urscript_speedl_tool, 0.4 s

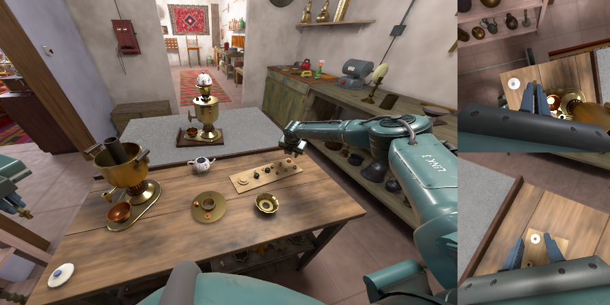R 316 479 604, 30 87 40, 79 0 -61, 40. L -510 323 206, -25 97 5, 20 0 98, 5. Base. Head -14 38. Camera 551, 0 62 79, 100 0 0

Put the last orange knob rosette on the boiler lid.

speedl(in_tool([0.000, -0.001, 0.012, 0.00, 0.00, 0.00]), a=5) # right
rq_move(162) # right
speedl(in_tool([0.000, 0.000, 0.000, 0.00, 0.00, -0.02]), a=5) # left
rq_move(255) # left
set_base([0.000, 0.000, 0.000])
set_head([0.00, 0.00])
